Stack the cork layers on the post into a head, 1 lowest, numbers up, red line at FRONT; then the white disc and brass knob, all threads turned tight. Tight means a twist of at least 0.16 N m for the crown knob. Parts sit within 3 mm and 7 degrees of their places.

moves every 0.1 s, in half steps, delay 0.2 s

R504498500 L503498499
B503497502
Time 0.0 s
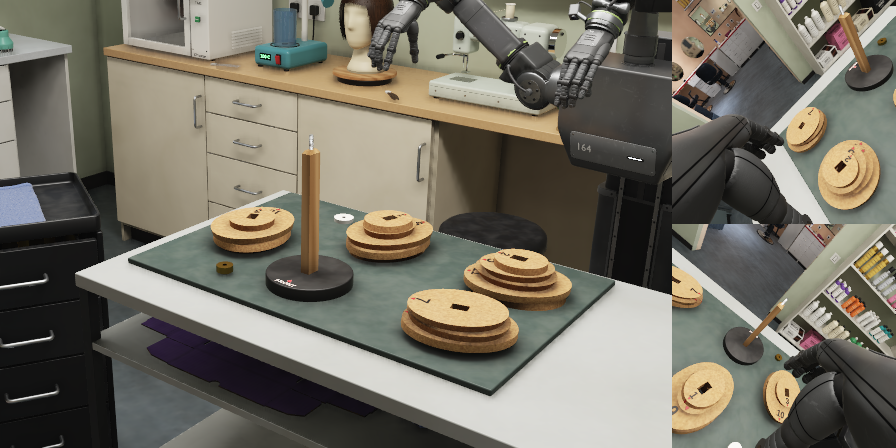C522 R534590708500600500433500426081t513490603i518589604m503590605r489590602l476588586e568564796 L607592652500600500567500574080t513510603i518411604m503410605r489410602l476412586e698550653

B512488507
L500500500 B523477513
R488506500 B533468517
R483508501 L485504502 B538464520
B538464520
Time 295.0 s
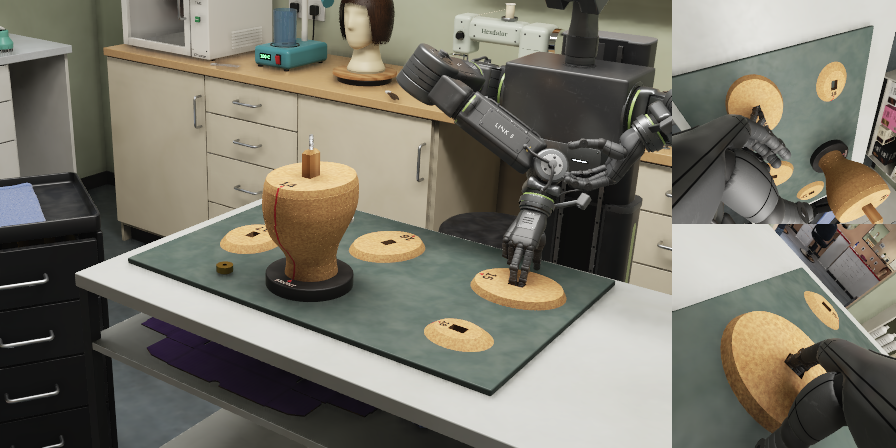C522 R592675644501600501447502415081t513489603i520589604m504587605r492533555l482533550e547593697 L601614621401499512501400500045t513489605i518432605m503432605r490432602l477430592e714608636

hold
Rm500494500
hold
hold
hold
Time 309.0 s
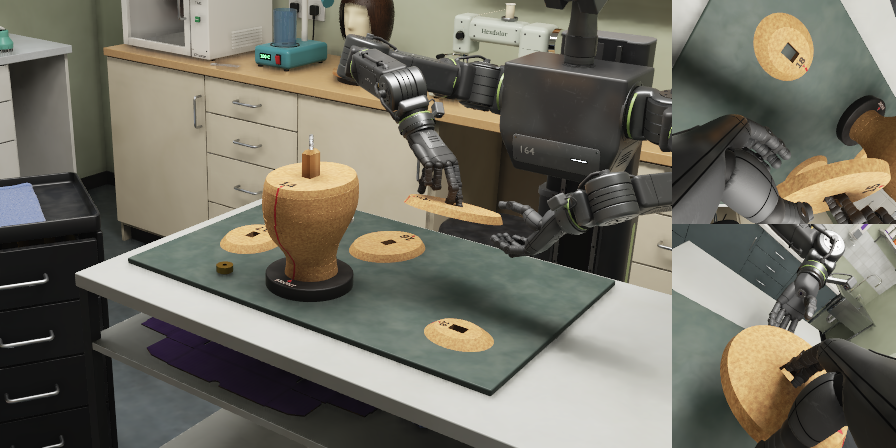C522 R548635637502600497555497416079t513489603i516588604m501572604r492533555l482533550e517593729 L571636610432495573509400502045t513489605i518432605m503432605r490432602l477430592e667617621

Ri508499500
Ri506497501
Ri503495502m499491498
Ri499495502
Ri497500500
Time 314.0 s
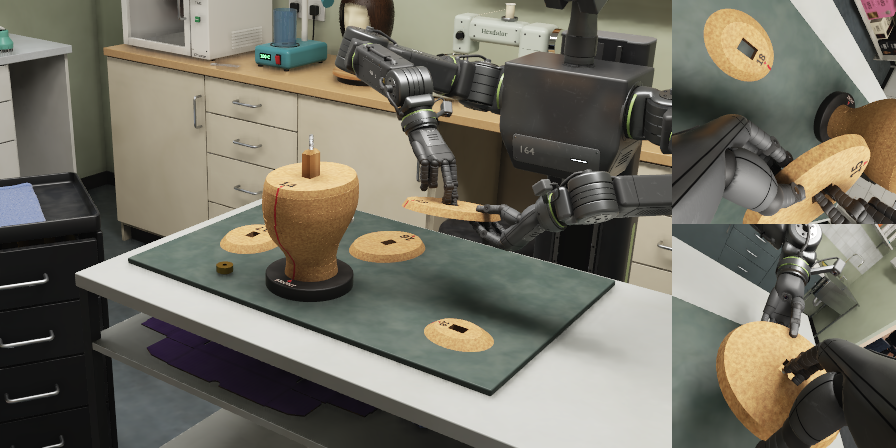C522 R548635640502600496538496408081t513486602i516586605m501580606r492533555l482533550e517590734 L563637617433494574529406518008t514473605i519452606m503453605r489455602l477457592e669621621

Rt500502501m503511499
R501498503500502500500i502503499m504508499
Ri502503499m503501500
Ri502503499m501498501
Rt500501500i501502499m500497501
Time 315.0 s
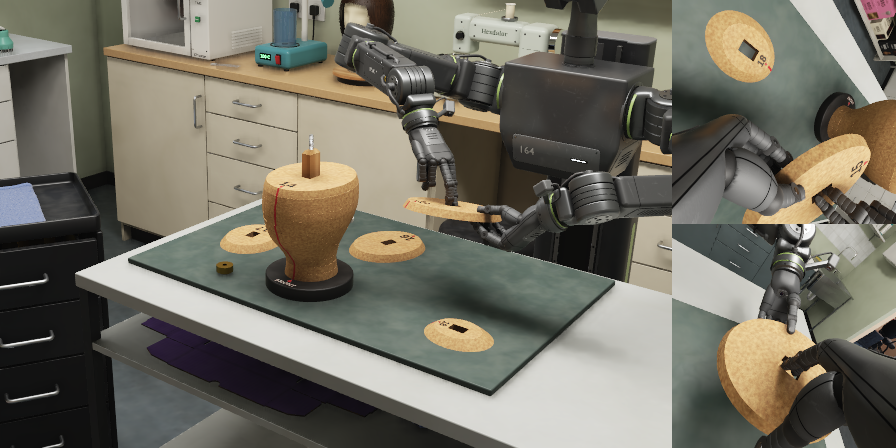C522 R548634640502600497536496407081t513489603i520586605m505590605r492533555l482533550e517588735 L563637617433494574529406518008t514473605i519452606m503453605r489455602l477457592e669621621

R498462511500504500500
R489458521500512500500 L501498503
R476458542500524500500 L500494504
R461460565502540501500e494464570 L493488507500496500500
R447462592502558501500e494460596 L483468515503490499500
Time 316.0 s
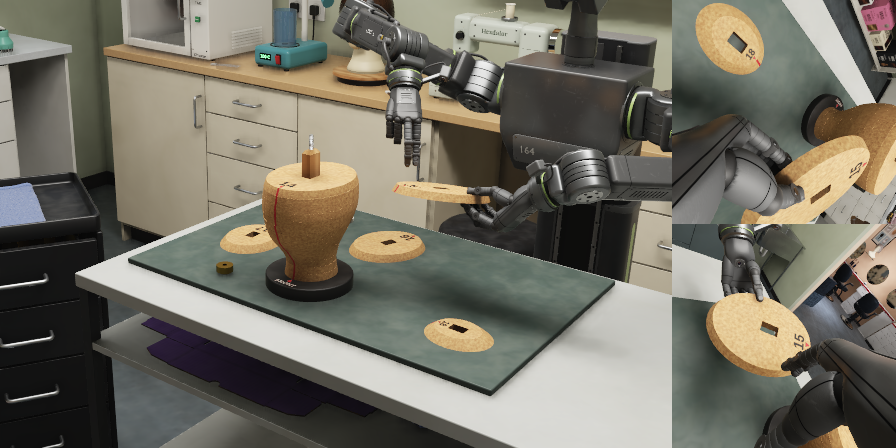C522 R533620664500600498485498401081t513489603i520586605m505590605r492533555l482533550e516579761 L556626621424493565525405518008t513473605i517452606m503453605r490455602l477457592e667615621

R436476606504568500500e507510580 L403384557515456495500
R451482582504554500500 L392402553515456495500
R468488555503536499500 L373428548517456496500
R483492532503522499500i500503499 L360452540515456498500
R492496516 L356472535513458499500
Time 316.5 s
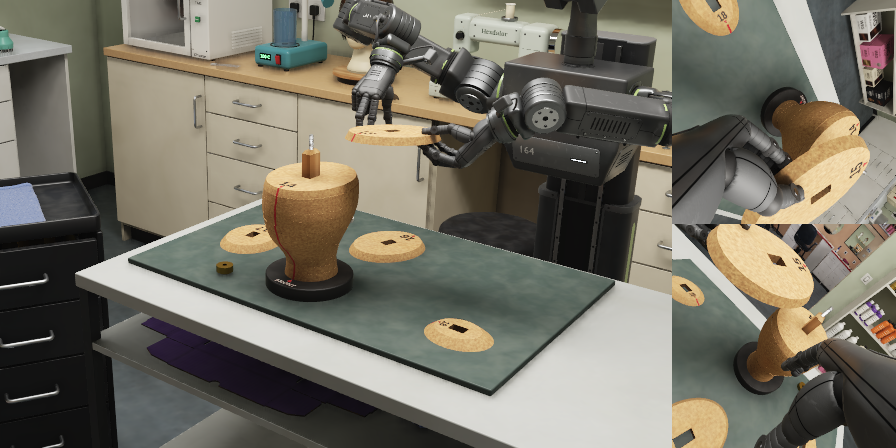C522 R520616684500600499442499418081t513489603i520586605m505590605r492533555l482533550e517581777 L532603632408491537515402514008t513473605i517452606m504453605r490455602l477457592e653596625

L366484529513462499500
L394490523510470499500
L426494517507478500500
L459496510504486500500
hold
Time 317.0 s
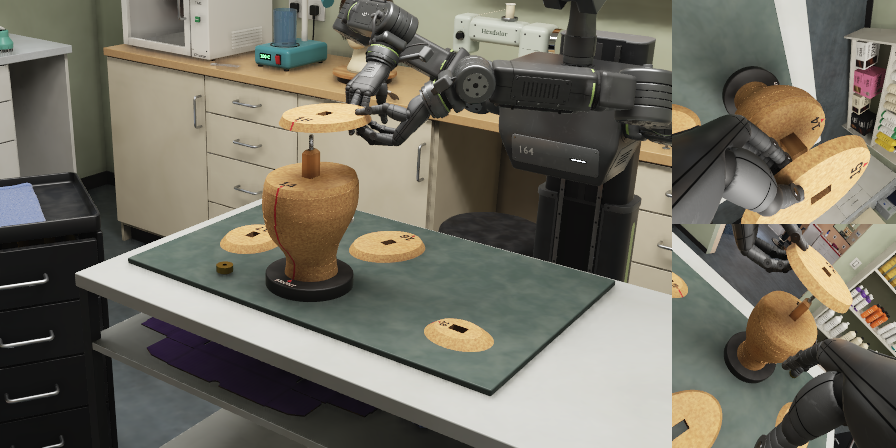C522 R519616685501600500440500420081t513489603i520588605m505590605r492533555l482533550e517581778 L509601636402490517511401510008t513473605i517452606m504453605r490455602l477457592e630588637

hold
hold
hold
hold
hold
hold
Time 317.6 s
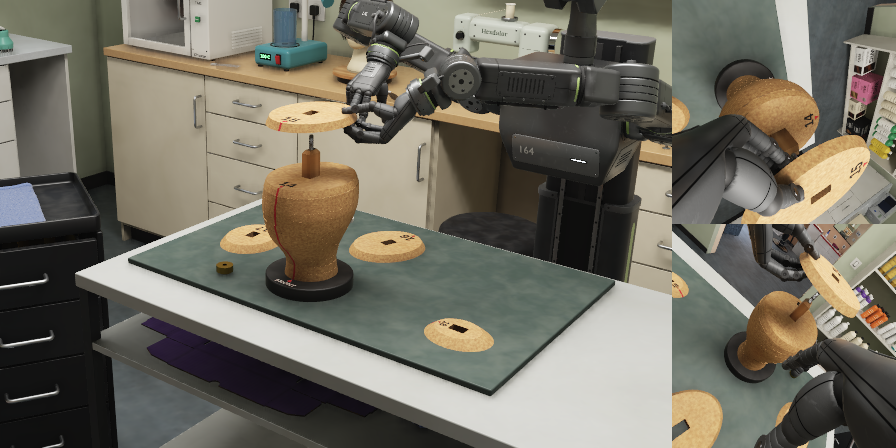C522 R519616685501600500440500420081t513489603i520588605m505590605r492533555l482533550e517581778 L507601636401490514511401509008t513473605i517452606m504453605r490455602l477457592e627587639

R506498499 L506500499
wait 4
L504502500
L504508500
R503498499 L503522499499500502500
L503532499501502503500
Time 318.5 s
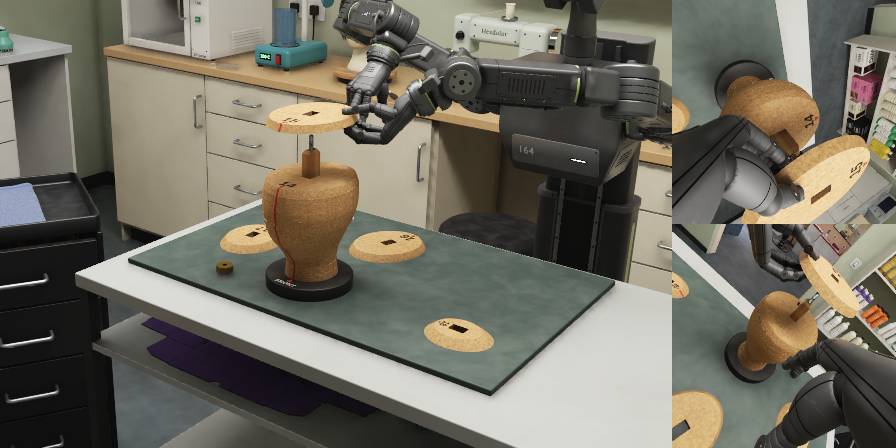C522 R520616685501600500440500420081t513489603i520588605m505590605r492533555l482533550e517581778 L507601636401490514511401509008t513473605i517452606m504453605r490455602l477457592e627588638

L503544499500502504500
L504550500
L504548500499502502500
L504542500499502502500
L503528502
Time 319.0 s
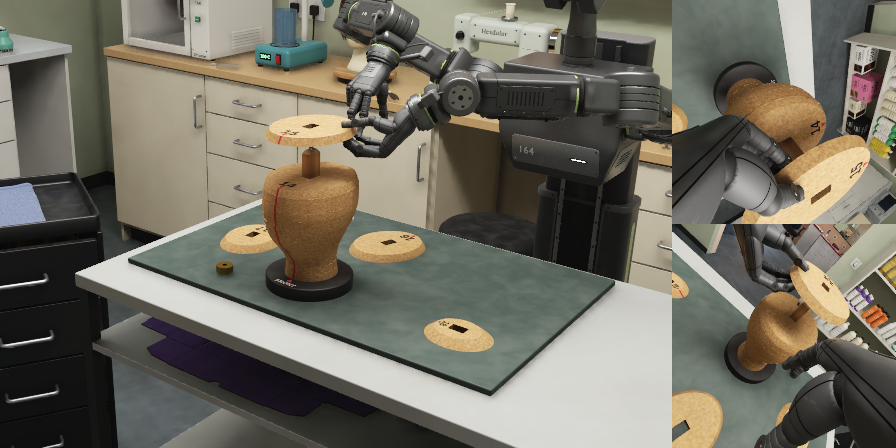C522 R520616685501600500440500420081t513489603i520588605m505590605r492533555l482533550e517581778 L507610635402489515513401509008t513473605i517452606m504453605r490455602l477457592e627591637

L503518502
Lt501484495i499512495m500502499r500501499
hold
hold
hold
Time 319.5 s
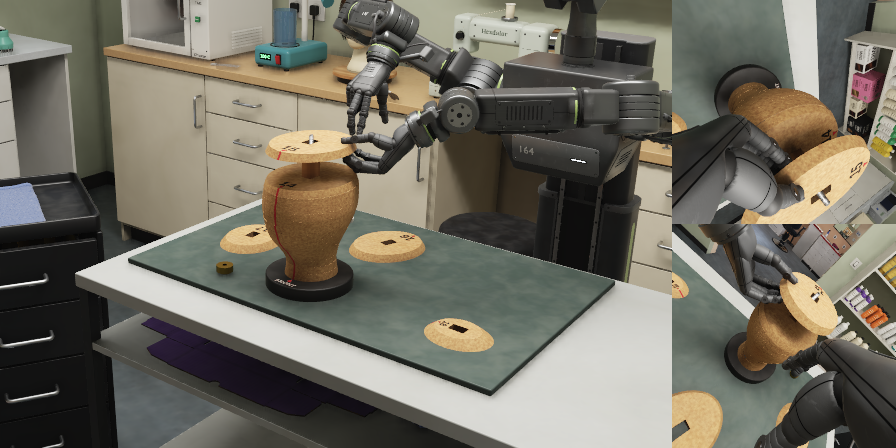C522 R520616685501600500440500420081t513489603i520588605m505590605r492533555l482533550e517581778 L507614636402488515513401510008t513473605i517452606m503453605r490455602l477457592e627593636

R507506500500506500500 L503498499501500498500t501488496i500508497
R511516497500516500500 L503496499500500493500t500496499i500503499m500501500r500501500
R520532494500532500500 L502494501500500486500t500501500i500499500m500499500r500499500l500499500
R528548489500548500500e507466450 L501492503498500477500t500501500i500499500m500498500r500498500l500498500
R538564484500564500500e521442426 L501494503497500470500t500501500i500498500m500498500r500497500l500497500
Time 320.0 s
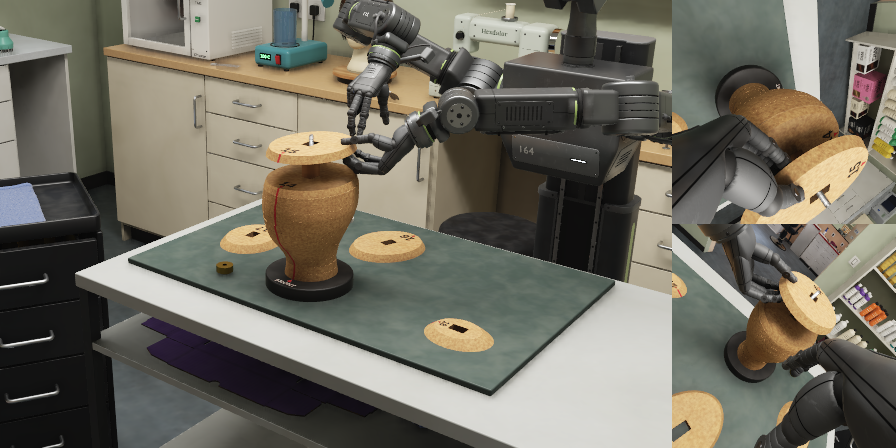C522 R520617685501600500436501423081t513489603i520588605m505590605r492533555l482533550e517580776 L507614635402491515511401509010t513474605i517452606m503453605r490455602l477457592e627593637

R544576483500574500500e537422400 L498496503497500463500t500502500i500498500m500497500r500497500l500497500
R548582480502582501500e558408378 L496500502497500460500t500505500i500493500m500494500r500493500l500493500
R547584482500584500500e578406360 L493502503495500459500t500509499i500488499m500489500r500489500l500484500
R547584482500586500500e582426351 L493504503496500462500t500512499i500485499m500487500r500485500l499483501
R547584482499588502500e582452346 L497506505498500466500t500510500i501487500m500486500l500483500
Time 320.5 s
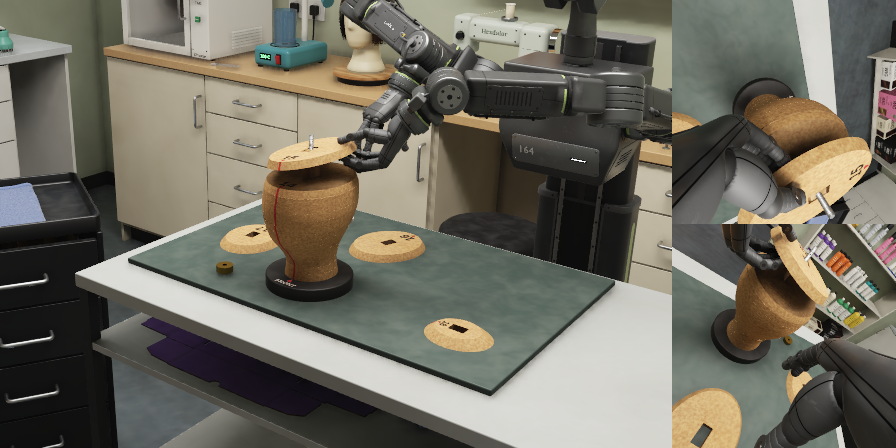C522 R528632681502600501409502460081t513489603i520588605m505590605r492533555l482533550e525565757 L506615636402513516488401511019t512479605i517447606m503447605r490449602l477451592e618591644

R546586484500588500500e577480347 L501506506498500473500t500506500i501492500r500489500l501489499
R547584482500584500500e573502357 L510506504498500480500l501493499
R541576483500576500500e558518378 L523502500
R538564484499566502500 L539502498e533492462
R530546490499548502500 L557500496500498500500e561492432
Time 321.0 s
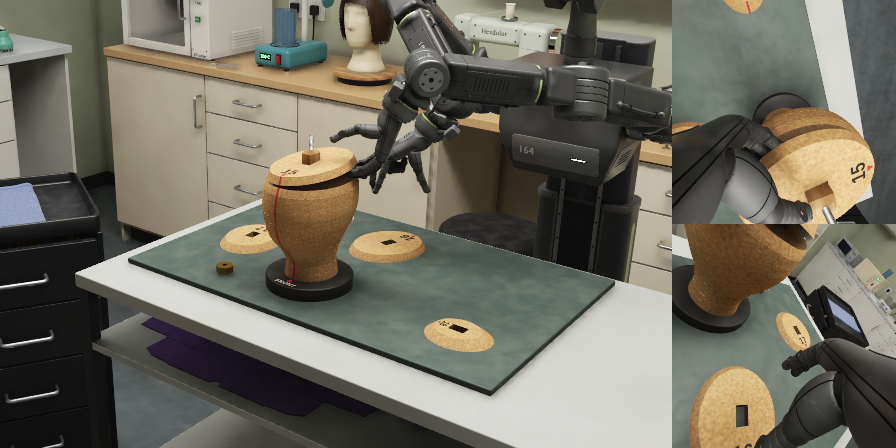C522 R537649678502600500402502518081t513489603i520588605m505590605r492533555l482533550e540560728 L505617636407533516469406513044t512489605i518431606m503433605r490432602l477431592e610591654

R521530492500532500500 L573500493e580494421
L593496490501498506500
R507506500500508500500 L616494488504500509500
L641494482505498515500
L659494479506498518500
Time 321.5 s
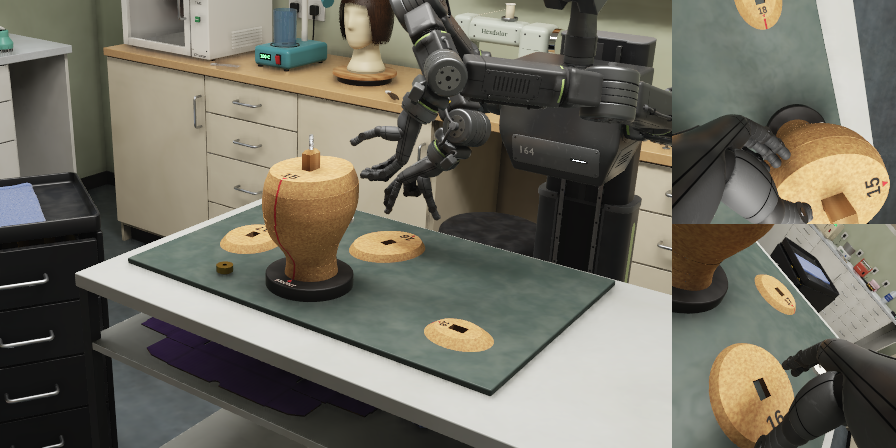C522 R541657676502600499411502545081t513489603i520588605m505590605r492533555l482533550e544563719 L520617634406532514469406512045t512489605i518431605m503431605r490431602l477430592e627588638

L671494475507498519500
L674494474507498519500
L676494475507498519500
L675496477507498519500e693538486
L673496476507500519500e688546505
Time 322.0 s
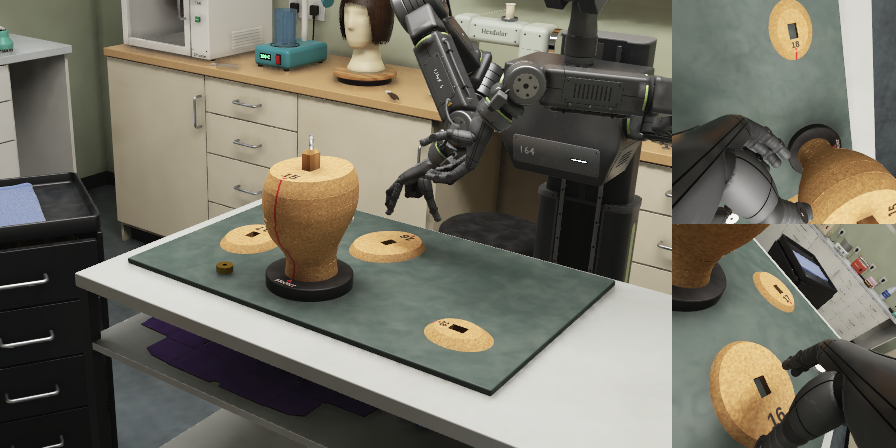C522 R541657675502600499411502545081t513489603i520588605m505590605r492533555l482533550e544563719 L549615629403521513480402509045t512489605i518431605m503431605r490431602l477430592e664590625

L673494476507500519500e684552523
L669494476508498517500
L659494477508498517500
L635496481508498514500
L608496485506500513500
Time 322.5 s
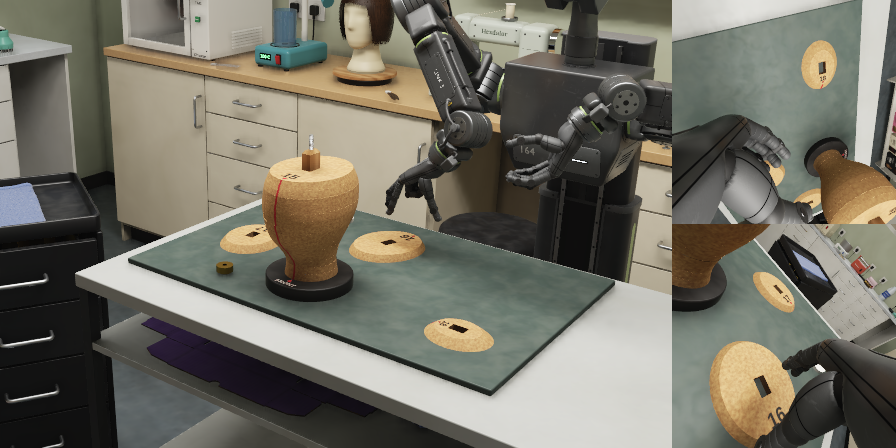C522 R541657675502600499411502545081t513489603i520588605m505590605r492533555l482533550e544564719 L583614624401507512493400503045t512489605i518431605m503431605r490431602l477430592e701600629

L571498492
L540498497
L517498499
hold
hold
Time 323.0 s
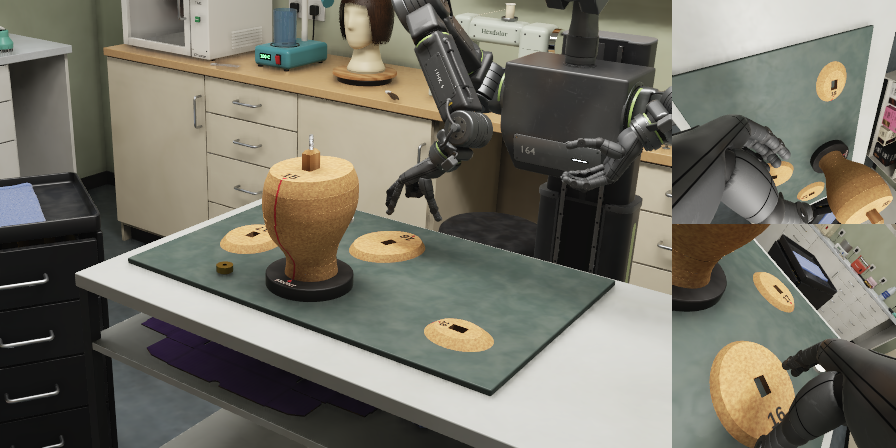C522 R541657675502600500411502545081t513489603i520588605m505590605r492533555l482533550e544564719 L601613621401500512500400500045t512489605i518431605m503431605r490431602l477430592e714606636

hold
hold
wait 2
R495500504 L497498505
L496498507
hold
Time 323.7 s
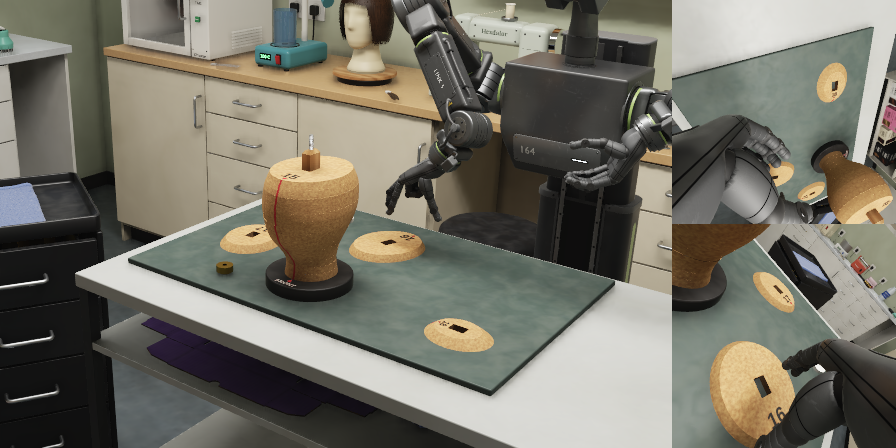C522 R541657675502600500411502545081t513489603i520588605m505590605r492533555l482533550e544564719 L601613621401500512500400500045t512489605i518431605m503431605r490431602l477430592e715606636

hold
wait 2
Ri498502499m498495500
hold
hold
Ri499502499
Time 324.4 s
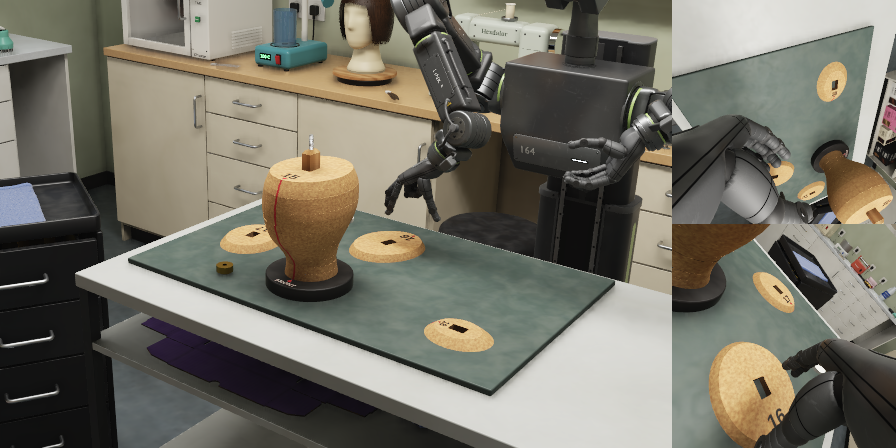C522 R541657676502600500411502545081t513489603i518587605m504585605r492533555l482533550e543564719 L601613622401500512500400500045t512489605i518431605m503431605r490431602l477430592e714606636

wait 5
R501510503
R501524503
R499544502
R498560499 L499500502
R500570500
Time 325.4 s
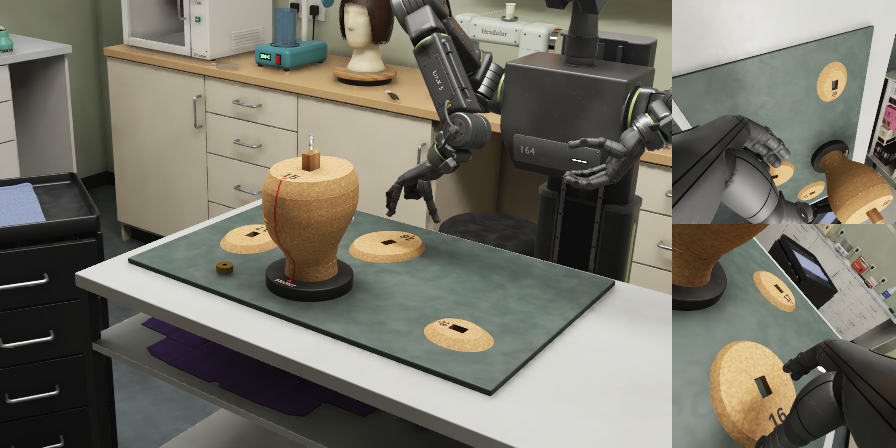C522 R541659676502600500411502545081t513490603i517585605m504585605r492533555l482533550e543565717 L601613622401500512500400500045t512489605i518431605m503431605r490431602l477430592e714606636

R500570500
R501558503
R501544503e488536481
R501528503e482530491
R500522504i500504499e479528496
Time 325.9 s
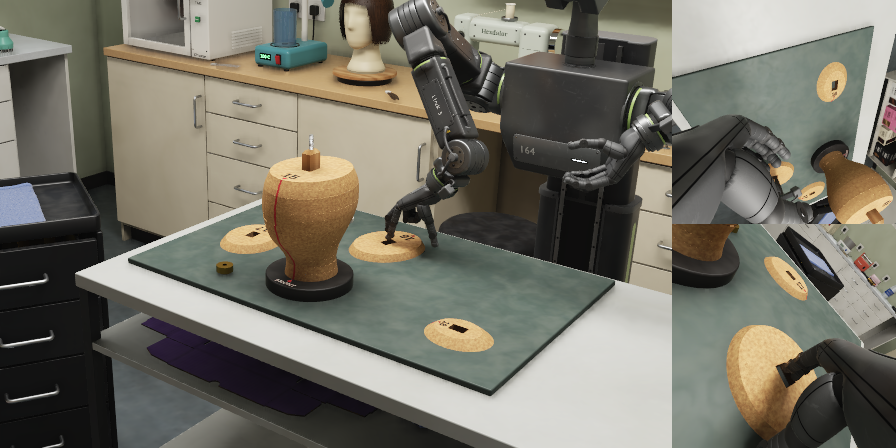C522 R541672675501600500411501545081t513490603i517586605m503585605r492533555l482533550e542573711 L601614621401500512500400500045t512489605i518431605m503431605r490431602l477430592e714606636

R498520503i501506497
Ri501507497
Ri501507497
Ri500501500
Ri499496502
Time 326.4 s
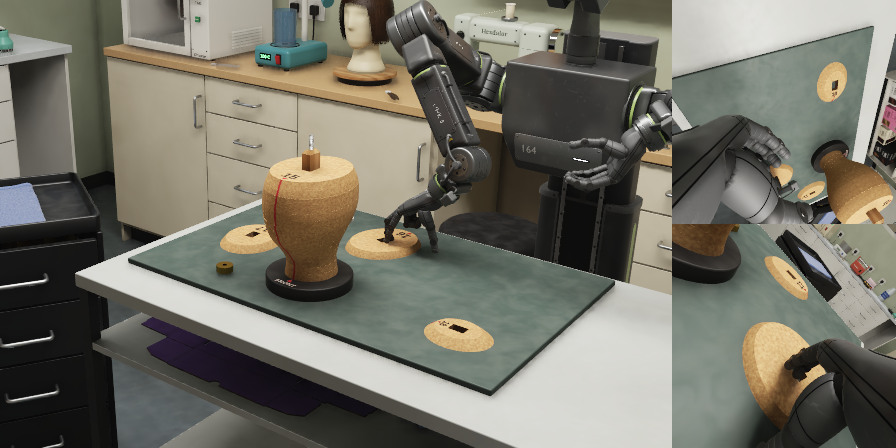C522 R541673675499600501411498545081t513490603i518592603m504586602r492533555l482533550e541575710 L601614622401500512500400500045t512489605i518431605m503431605r490431602l477430592e714606636

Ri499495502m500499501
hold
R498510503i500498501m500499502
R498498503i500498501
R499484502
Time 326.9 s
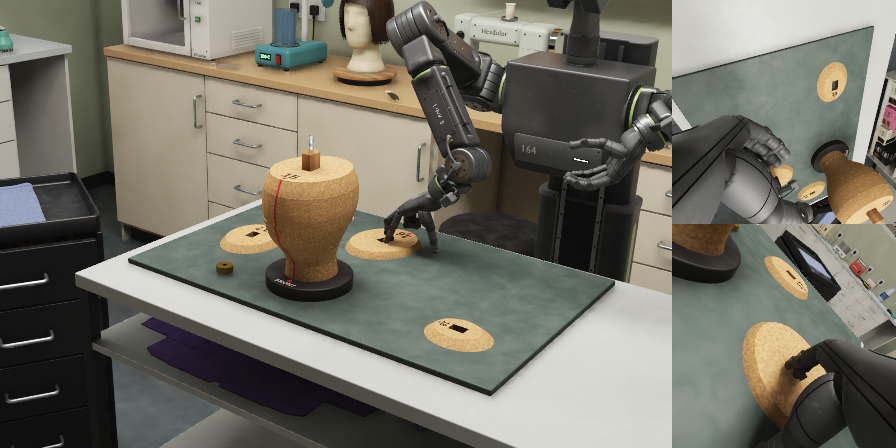C522 R541673675499600501411498545081t513490603i517589604m504585601r492533555l482533550e541575710 L601614622401500512500400500045t512489605i518431605m503431605r490431602l477430592e714606636

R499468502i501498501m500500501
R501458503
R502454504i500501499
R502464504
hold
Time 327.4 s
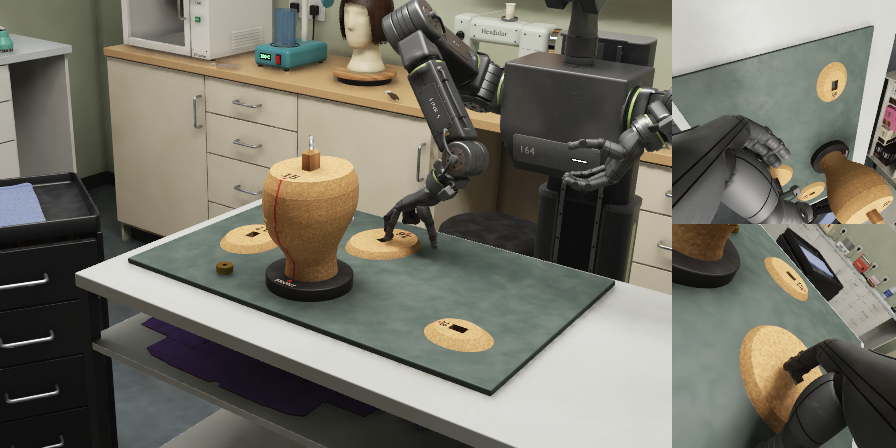C522 R541668675501600500411501545081t513490603i518587605m504585603r492533555l482533550e540572714 L601614621401500512500400500045t512489605i518431605m503431605r490431602l477430592e714606636

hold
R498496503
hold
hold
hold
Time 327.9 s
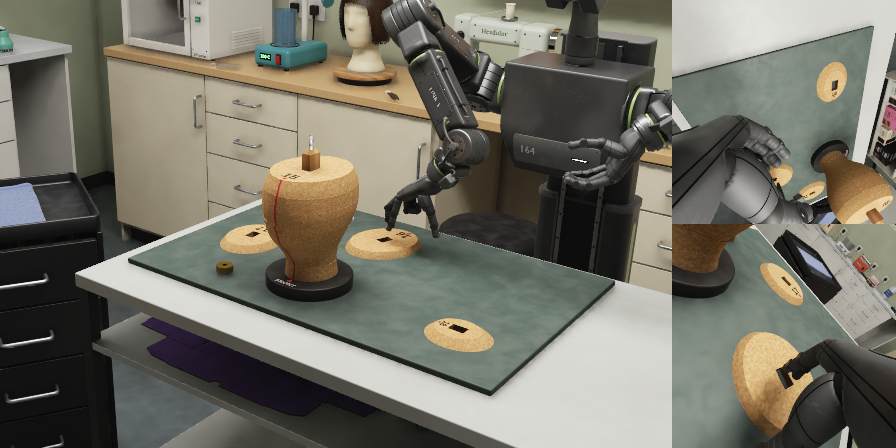C522 R541665675502600499411502545081t513490603i517586605m504585603r492533555l482533550e540570716 L601614621401500512500400500045t512489605i518431605m503431605r490431602l477430592e714606636

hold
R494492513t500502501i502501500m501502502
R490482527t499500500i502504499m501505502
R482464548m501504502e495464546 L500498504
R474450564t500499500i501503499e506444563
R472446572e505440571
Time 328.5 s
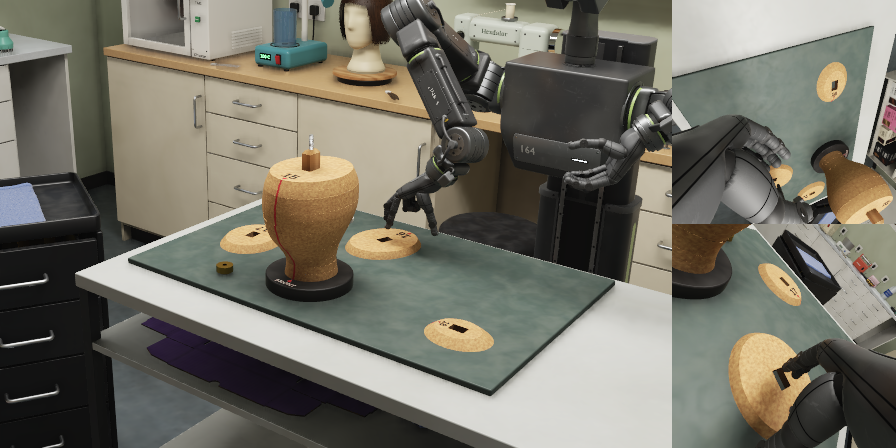C522 R540663678502600499411502545081t512490603i519588605m505589605r492533555l482533550e539568719 L601614621401500512500400500045t512489605i518431605m503431605r490431602l477430592e714606636

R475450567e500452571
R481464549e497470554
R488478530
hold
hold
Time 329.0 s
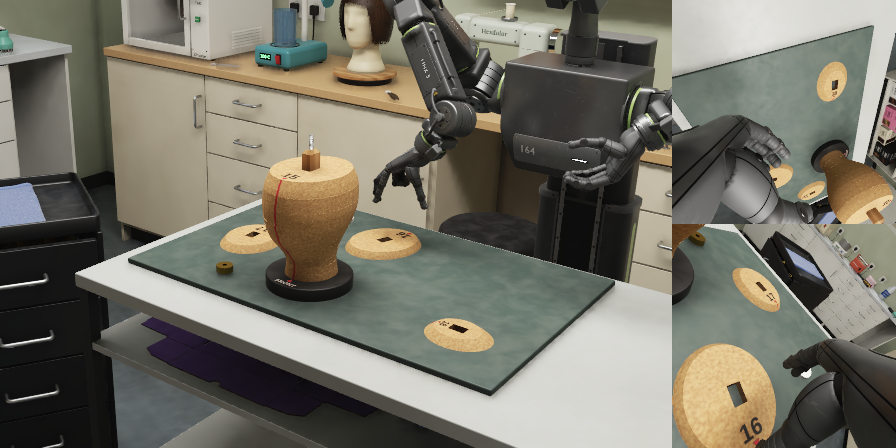C522 R535654689502600499411502545081t513489603i520589604m505590605r492533555l482533550e539559732 L601613622401500512500400500045t512489605i518431605m503431605r490431602l477430592e714606636

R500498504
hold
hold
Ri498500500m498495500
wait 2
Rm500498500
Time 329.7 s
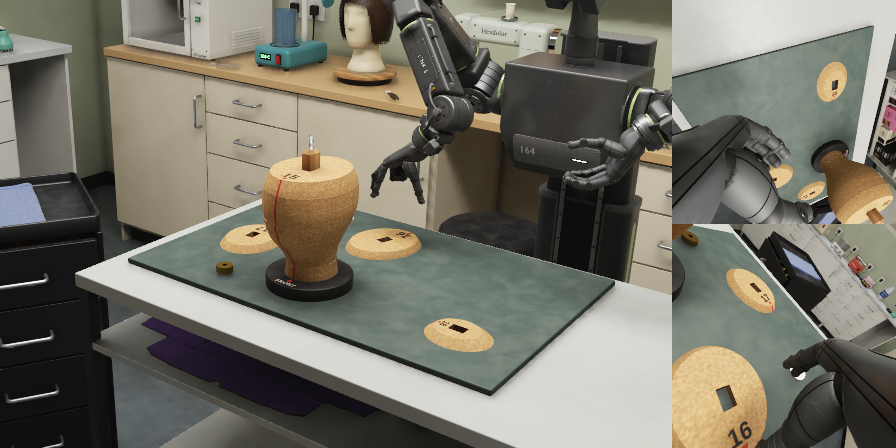C522 R535654690502600499411502545081t513489603i518589604m503586605r492533555l482533550e539559732 L601613622401500512500400500045t512489605i518431605m503431605r490431602l477430592e714606636

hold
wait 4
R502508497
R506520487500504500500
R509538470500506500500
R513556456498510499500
